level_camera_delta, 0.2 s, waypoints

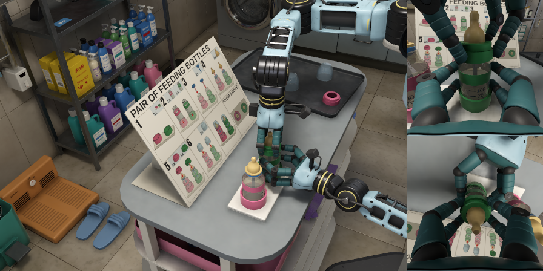R 122 712 796, 1 100 0, -24 0 -97, 35, tips 19 -24 130, 19 27 131, -19 28 131, -19 -26 131. L 126 762 793, -78 0 62, 62 0 78, 48, tips 19 31 130, 19 -33 131, -19 -33 131, -19 32 131. Base. Camera 832, -5 64 76, 100 7 0

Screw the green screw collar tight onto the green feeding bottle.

R499501500500567500485t499519493i500467487m500467487r500531488 L501500500500500500485t500479494i500532489m500532489r500469490 B500500500
